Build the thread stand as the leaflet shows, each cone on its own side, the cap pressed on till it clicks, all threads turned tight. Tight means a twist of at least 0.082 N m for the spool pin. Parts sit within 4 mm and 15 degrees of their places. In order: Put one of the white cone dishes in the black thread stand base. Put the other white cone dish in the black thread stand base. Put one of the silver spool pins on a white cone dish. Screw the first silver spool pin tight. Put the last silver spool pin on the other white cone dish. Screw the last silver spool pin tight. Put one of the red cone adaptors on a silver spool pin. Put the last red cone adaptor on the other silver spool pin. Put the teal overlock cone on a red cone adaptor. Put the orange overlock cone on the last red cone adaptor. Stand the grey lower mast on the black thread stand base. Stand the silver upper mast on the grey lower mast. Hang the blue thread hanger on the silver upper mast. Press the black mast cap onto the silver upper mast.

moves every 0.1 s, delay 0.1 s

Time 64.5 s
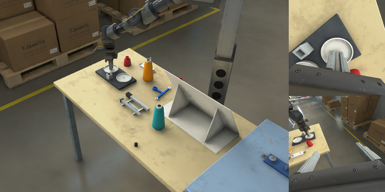C540 R511742784416542466459490590110e620683829 L449797671500600500530500595011e494694642

L499503500500565500500e497492514
L500503500500564499500e497493513
L500503500499553499500
L500503499500534500500
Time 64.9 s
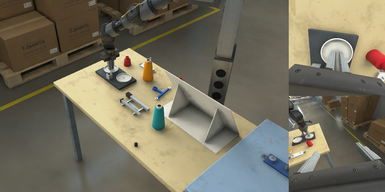C540 R511742784416542466459490590110e620683829 L449797671500600500591500542012e492691647

L500503498500516500500
hold
hold
hold
